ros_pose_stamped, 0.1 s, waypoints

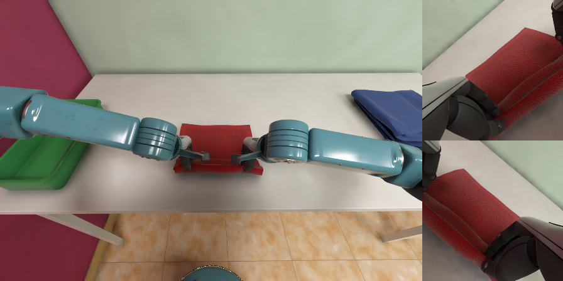R 439 -106 851, -15 9 -99, 99 0 -15, 2, tips 16 40 123, 21 57 125, 4 58 124. L 445 70 850, -15 -8 -99, -99 -1 15, 3, tips 17 -39 123, 21 -56 124, 4 -58 124. Base. Head 0 50. Camera 172 0 1291, 64 0 -77, 0 -100 0
right_pose: {position: {x: 0.4387, y: -0.1056, z: 0.8511}, orientation: {x: -0.708, y: -0.701, z: 0.022, w: 0.083}}
right_gripper: {position: 0.0021}
right_thumb: {thumb_x: 0.0156, thumb_y: 0.0405, thumb_z: 0.1229}
right_index: {index_x: 0.0207, index_y: 0.0571, index_z: 0.1249}
right_middle: {middle_x: 0.0044, middle_y: 0.0580, middle_z: 0.1236}
left_pose: {position: {x: 0.4447, y: 0.0698, z: 0.8500}, orientation: {x: 0.709, y: -0.700, z: -0.024, w: 0.082}}
left_gripper: {position: 0.0028}
left_thumb: {thumb_x: 0.0165, thumb_y: -0.0395, thumb_z: 0.1232}
left_index: {index_x: 0.0208, index_y: -0.0563, index_z: 0.1243}
left_middle: {middle_x: 0.0036, middle_y: -0.0583, middle_z: 0.1242}
base: {forward: 0.0000, left: 0.0000, turn_left: 0.000}
head: {pan: -0.002, tilt: 0.872}

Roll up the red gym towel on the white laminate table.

right_pose: {position: {x: 0.4463, y: -0.1056, z: 0.8569}, orientation: {x: -0.705, y: -0.695, z: 0.065, w: 0.125}}
right_gripper: {position: 0.0000}
right_thumb: {thumb_x: 0.0168, thumb_y: 0.0513, thumb_z: 0.1187}
right_index: {index_x: 0.0200, index_y: 0.0494, index_z: 0.1223}
right_middle: {middle_x: 0.0045, middle_y: 0.0566, middle_z: 0.1230}
left_pose: {position: {x: 0.4524, y: 0.0699, z: 0.8558}, orientation: {x: 0.706, y: -0.694, z: -0.065, w: 0.128}}
left_gripper: {position: 0.0000}
left_thumb: {thumb_x: 0.0166, thumb_y: -0.0508, thumb_z: 0.1188}
left_index: {index_x: 0.0204, index_y: -0.0490, index_z: 0.1216}
left_middle: {middle_x: 0.0038, middle_y: -0.0562, middle_z: 0.1233}
base: {forward: -0.0003, left: -0.0001, turn_left: 0.000}
head: {pan: -0.006, tilt: 0.871}
